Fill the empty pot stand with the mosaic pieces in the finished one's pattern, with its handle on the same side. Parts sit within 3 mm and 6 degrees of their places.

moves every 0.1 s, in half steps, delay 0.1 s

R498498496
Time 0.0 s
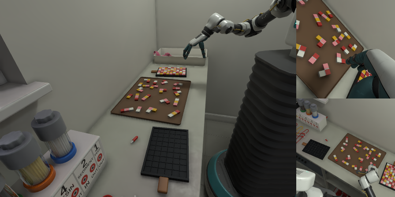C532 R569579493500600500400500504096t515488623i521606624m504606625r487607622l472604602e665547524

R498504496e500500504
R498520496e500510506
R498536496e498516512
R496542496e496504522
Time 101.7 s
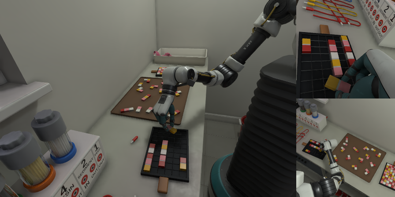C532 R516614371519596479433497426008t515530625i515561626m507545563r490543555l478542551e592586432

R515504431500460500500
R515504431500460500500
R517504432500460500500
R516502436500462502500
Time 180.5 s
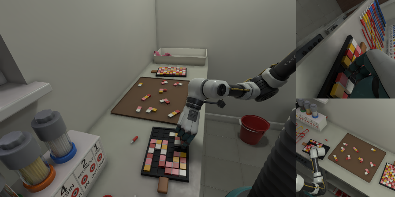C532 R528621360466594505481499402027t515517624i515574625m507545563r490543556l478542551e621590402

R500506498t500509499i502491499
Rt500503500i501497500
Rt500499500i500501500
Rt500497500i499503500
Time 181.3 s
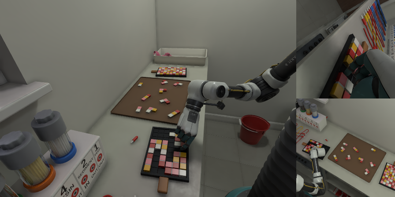C532 R528623360466594505481499402035t514512624i514580626m507545563r490543556l478542551e622590401

R502496498m500498507r500498507l501498506
R502486498m500499507l501499503
R502476500m500501505r500500504l501498504
R500468502500502500500r500500502l501499503
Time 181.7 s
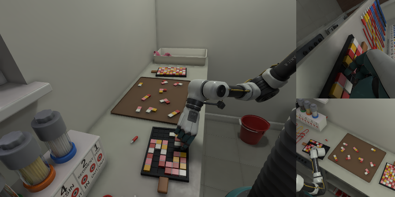C532 R528621360466594505481499402034t514512624i515580626m507543571r490541562l478540556e622590401

R497466509500504498500t500498500i500503500r500500502
R492472524499510496500m500500501r500500502l500500502
R485480543499518496500l500500501
R480486564499526494500t501499500r500499501
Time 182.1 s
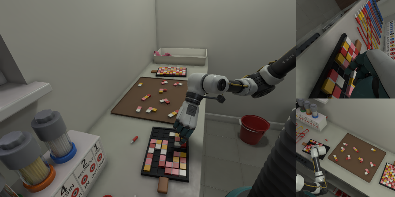C532 R527616365469595507474499403038t514511624i514583626m507544574r490541565l478539559e619586408

R477484581497532492500
R474482589497536492500
R475482593497538492500
R477484593497538492500
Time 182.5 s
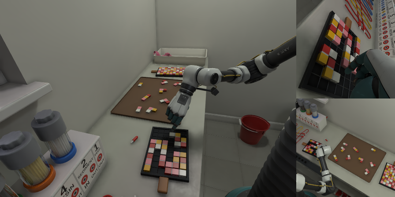C532 R522613380475596511455499411038t515510624i514583626m507544574r490540566l478539559e618577421

R478484593497538494500
R480486592495538495500
R483488594495538495500
R485492596495538495500
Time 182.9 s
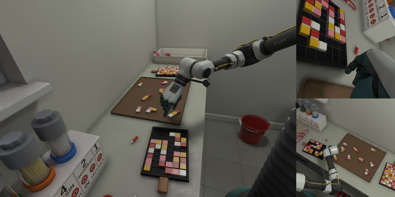C532 R518611399483598513433499426038t515510624i515583626m507544574r490540566l478539559e617562435

R487494595495536495500
R489496595493536495500
R490496599493538495500
R492500599493538497500
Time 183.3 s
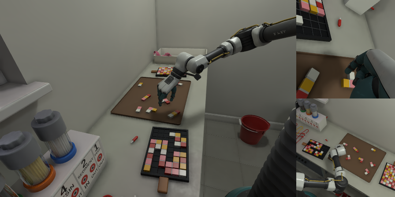C532 R516611419491599512416499445038t515510624i514583626m507544574r490540566l478539559e616545444

R496502598493536497500
R498504600493536497500
R500506599493538497500
R502508601493538497500
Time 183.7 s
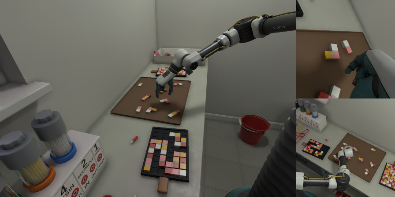C532 R514612439496600509405499469038t515510624i515583626m507544574r490540566l478539559e615535447

R504510601493538497500
R506510600494536499500
R508510598492536499500
R508510586494532499500
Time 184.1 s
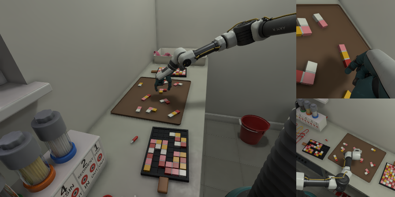C532 R515615460499600504400499494038t515510624i515583626m507544574r490540566l478539559e614538446

R509508565496526501500
R507504543498518500500
R506500527498510500500
R504498512500504500500
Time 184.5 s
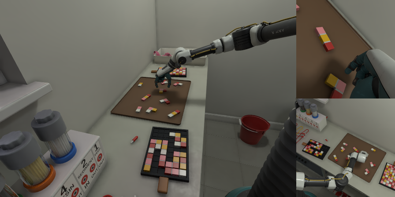C532 R516617473499600500401500511038t515510624i515583626m507544574r490540566l478539559e612545443

hold
hold
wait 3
R503494495
hold
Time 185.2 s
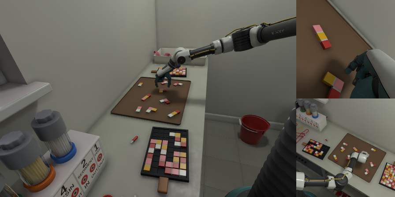C532 R516617474499600500401499512038t515510624i515583626m507544574r490540566l478539559e612545442

R503494495
hold
hold
R504504497500502502500
R504514497
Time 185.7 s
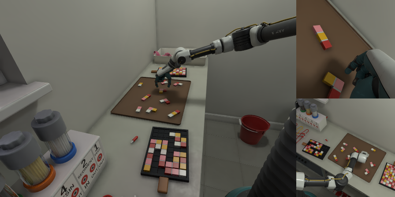C532 R516617474499600500401499512038t515510624i515583626m507544574r490540566l478539559e612545443

R504520497
R501518496500500502500
R501514496
R503512495
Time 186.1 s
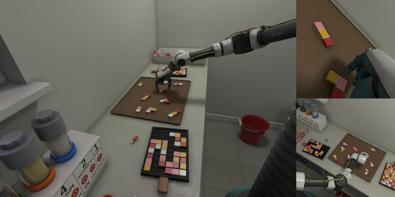C532 R516621474498600500401498512038t515510624i515583626m507544574r490540566l478539559e612549441

R501508496
R501504496
hold
R504496497
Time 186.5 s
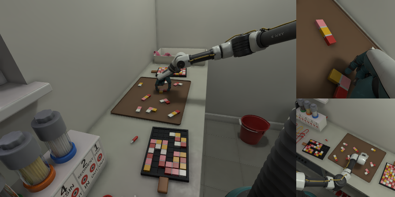C532 R516624474498600500401498512038t515510624i515583626m507544574r490540566l478539559e611551439

Rt500505500i501495500
hold
Rt500505500
Rt500504500i500495500
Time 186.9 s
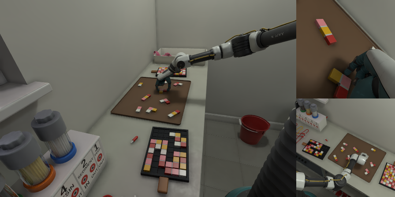C532 R516624474498600500401498512032t515514624i515579626m507544574r490540566l478539559e611551439

Rt500504500i500495500
Ri500495500
Rt500501500i500498500
Rt500505499i500494499m500500499r500500499l500500499
Rt501510499i501490498m500500497r500500497l501500497
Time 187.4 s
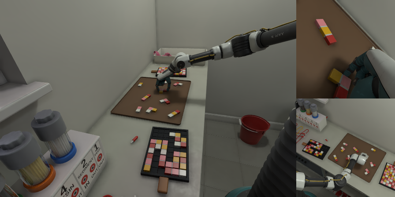C532 R516624474498600500401498512028t515516624i515575626m507544574r490540566l478539559e611551439

Rt501512498i501489498
R502494498t500513498i501488498m500500497r500500497l501501497
R502484498m500500497r500500497l501501497
R503474495m500500497
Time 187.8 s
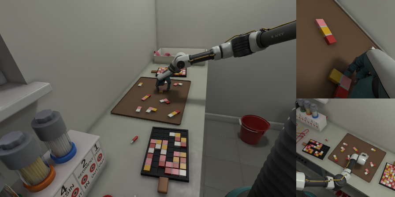C532 R516623474498600500401498512026t515518624i515574625m507544570r490540562l479540555e611551439

R503464491t501512498m500500497r500500497l500500498
R501460484
R499462466m500500497r500501497l500500498
R495470446
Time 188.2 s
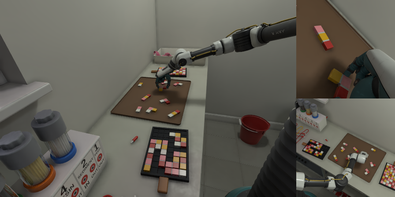C532 R516617472498600500401498512026t515518624i515574625m507544567r490540559l479540553e613546442

R493476418500502500500m500500497r500501498l500501498
R490476398
R490476388498504500500
R490480388m500501499r500501499l500501499
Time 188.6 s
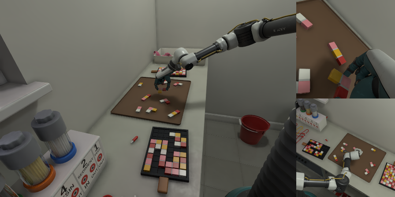C532 R514613456498600501401498513026t515518624i515574625m507544564r490541557l478541551e616539445

R490484386
R488486387500502500500
R486490387r499502499
R486494387498504500500
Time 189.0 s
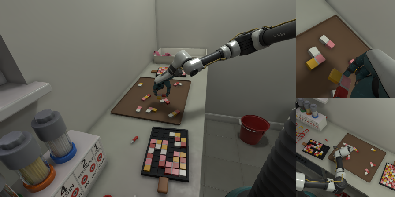C532 R511611433498600500401498515027t515518624i515574625m507545563r490542556l478542551e617550442

R486500387
R488504387500502500500
R486508387500502500500
R486512389
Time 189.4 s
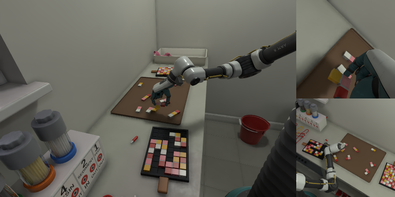C532 R508611411498600499402498517027t515518624i515574625m507545563r490543555l478542550e613572425

R488516388500502500500
R489518392500502500500
R489516407500502500500
R492512424
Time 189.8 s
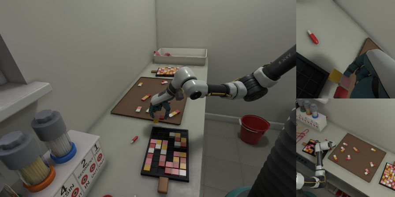C532 R505615389498600499402498519027t515518624i515574625m507545563r490543555l478542550e608587399

R496506450
R499504470
R500500486
hold
